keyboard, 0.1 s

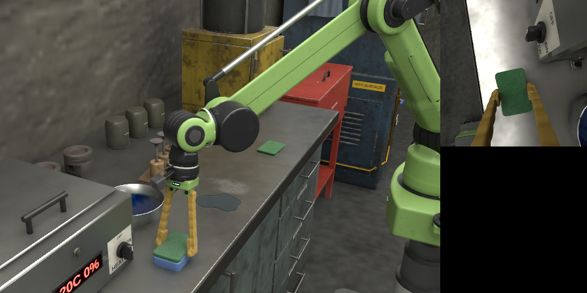R -75 611 856, -7 98 -16, -92 0 40, 59. Camera 641, 1 40 92, 100 -3 0

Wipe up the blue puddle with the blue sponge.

> x12
